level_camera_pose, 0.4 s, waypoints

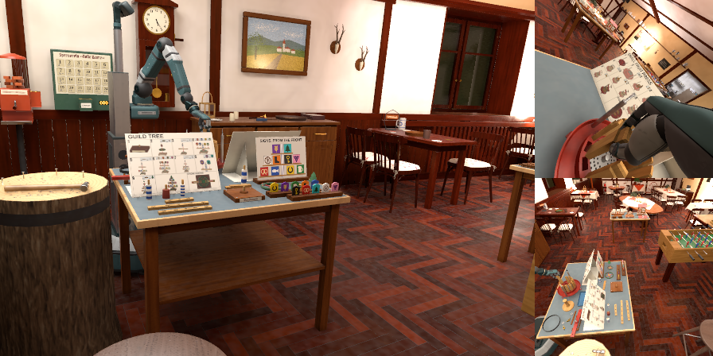R -358 330 2329, 9 99 -12, 87 -13 -48, 10, tips 15 30 124, 15 65 125, 7 45 62. Base. Camera 1311, 1 25 97, 100 -5 0
R411582832509599488587487452010t500500500i500500500m500500500 B500500500

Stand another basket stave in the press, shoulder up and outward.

R414585835512596473593480470000t500508498i501491498
